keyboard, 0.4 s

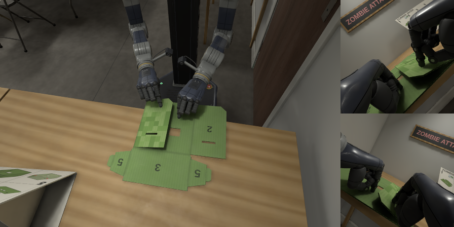R -80 571 423, 25 71 -66, 1 -68 -73, 0, tips 21 44 80, 17 47 124, 6 43 74, -10 40 66, -22 39 60. L -7 589 382, -31 80 -51, 41 59 69, 0, tips 21 -44 80, 17 -47 124, 6 -44 75, -10 -40 66, -22 -39 60. Base. Camera 601, -6 83 55, 100 7 0

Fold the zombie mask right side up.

R> a15 r30 w5 e4 j1
